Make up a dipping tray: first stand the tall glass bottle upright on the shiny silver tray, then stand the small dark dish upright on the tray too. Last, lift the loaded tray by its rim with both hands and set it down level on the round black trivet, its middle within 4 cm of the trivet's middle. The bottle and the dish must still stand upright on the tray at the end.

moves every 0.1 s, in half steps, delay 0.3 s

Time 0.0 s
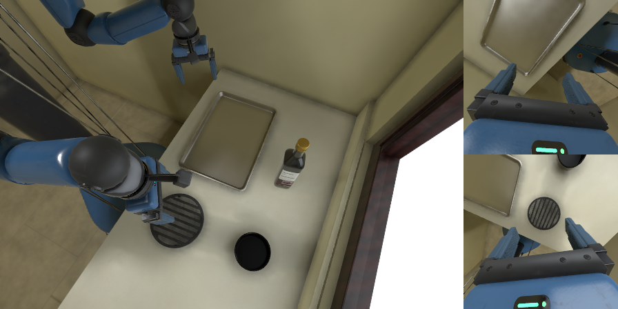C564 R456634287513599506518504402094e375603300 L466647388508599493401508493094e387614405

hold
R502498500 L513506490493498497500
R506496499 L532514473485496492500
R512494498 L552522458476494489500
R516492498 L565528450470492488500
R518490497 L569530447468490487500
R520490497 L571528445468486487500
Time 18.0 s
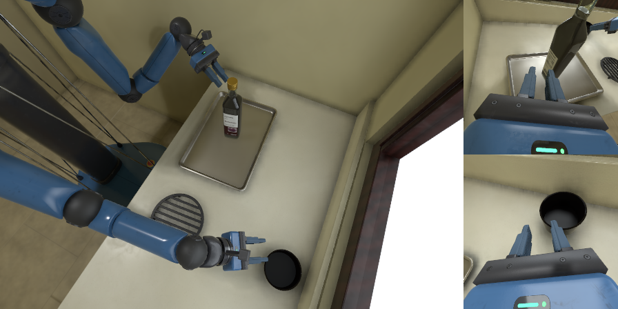C564 R517689262581559506507500400040e394661287 L486667401563546438430500429023e391689412

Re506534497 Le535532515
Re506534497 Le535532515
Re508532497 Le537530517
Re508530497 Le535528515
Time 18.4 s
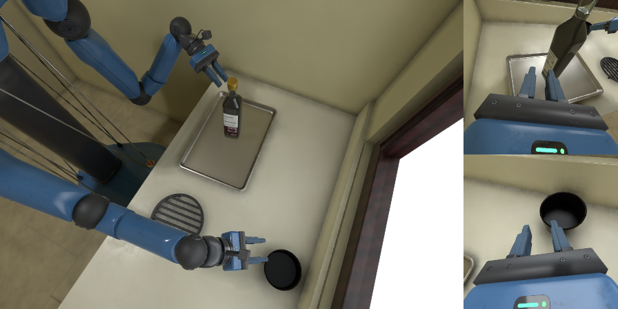C564 R517689262581559506507500400040e395669286 L486667401563546438430500429023e398697415

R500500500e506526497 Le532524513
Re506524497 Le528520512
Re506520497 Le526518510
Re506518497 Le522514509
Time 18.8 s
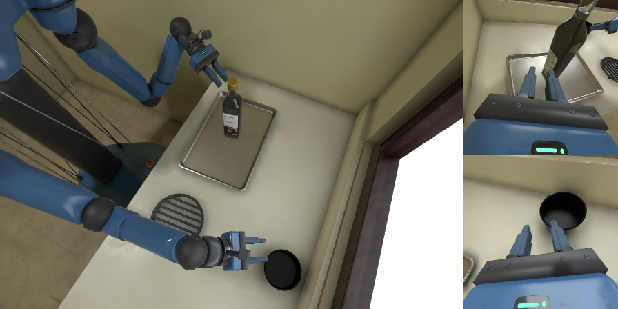C564 R517689262581559506507500400040e397676286 L486667401563546438430500429023e405704418

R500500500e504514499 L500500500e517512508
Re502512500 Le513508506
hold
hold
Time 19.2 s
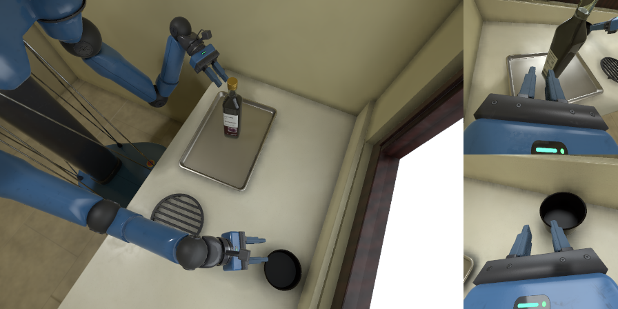C564 R517689262581559506507500400040e398681285 L486666401563546438430500429023e411708421

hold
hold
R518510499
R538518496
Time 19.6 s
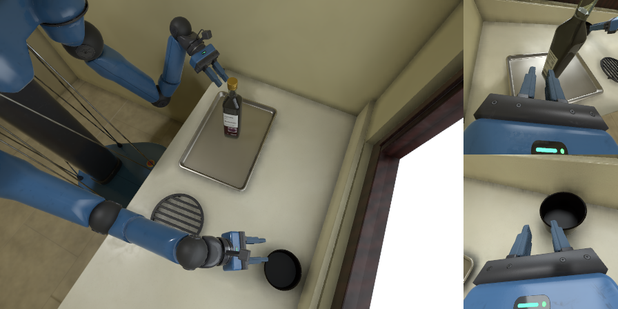C564 R517689262581559506507500400040e399682285 L486666401563546438430500429023e413709421

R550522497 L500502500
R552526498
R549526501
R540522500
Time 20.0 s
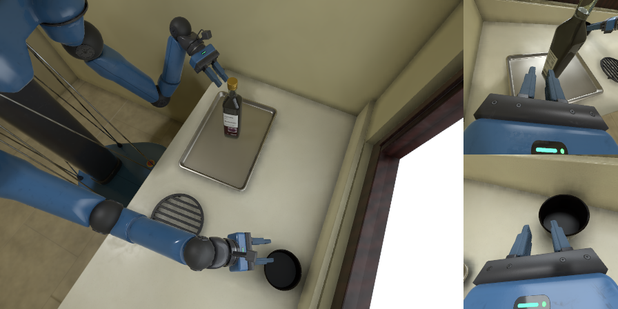C564 R522692262581559506507500400040e401679285 L486667401563546438430500429023e413709421

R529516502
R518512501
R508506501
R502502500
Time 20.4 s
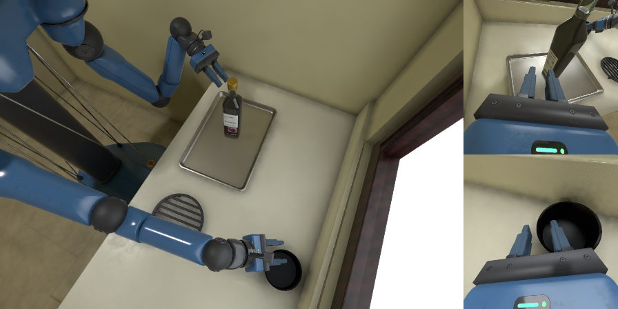C564 R532697262580559506507500400040e409668284 L486667401563546438430500429023e413709421

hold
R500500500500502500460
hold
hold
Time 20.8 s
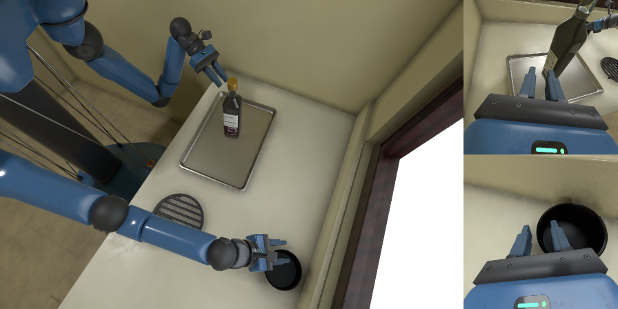C564 R534699262581559506507500400040e411663284 L486667401563546438430500429023e413709421

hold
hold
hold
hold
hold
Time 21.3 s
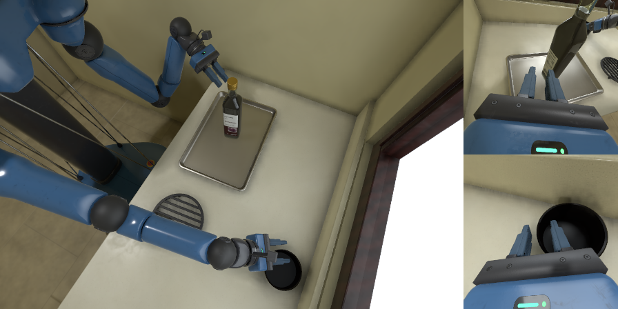C564 R534699262581559505506500400040e411664284 L486667401563546438430500429023e413709421

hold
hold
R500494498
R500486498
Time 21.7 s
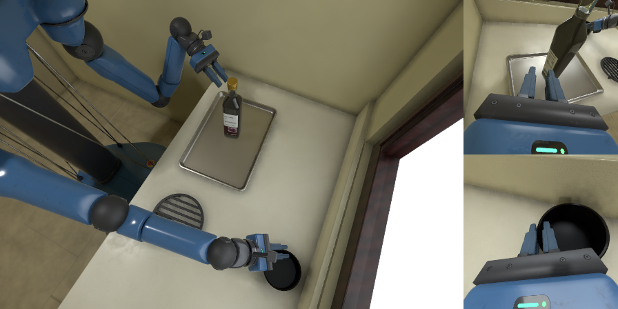C564 R534699262581559505506500400014e411664284 L486667401563546438430500429023e412709421

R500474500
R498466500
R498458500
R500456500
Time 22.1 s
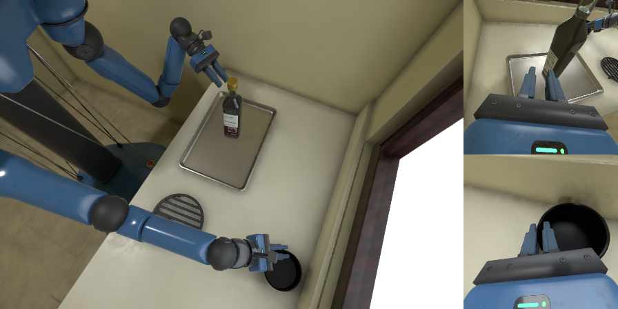C564 R534697262580559505506500400014e411664284 L486667401563546438430500429023e413709421

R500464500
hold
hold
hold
